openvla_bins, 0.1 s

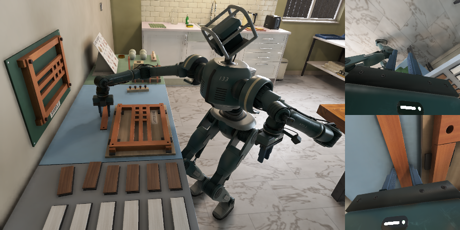R -404 -3 1354, -5 86 51, 98 -5 18, 35. L 362 169 898, -5 86 50, -81 26 -52, 28. Base. Camera 712, 5 -86 -50

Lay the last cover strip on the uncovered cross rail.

128 123 125 128 128 128 57 128 128 128 128 128 128 64 128 128 128
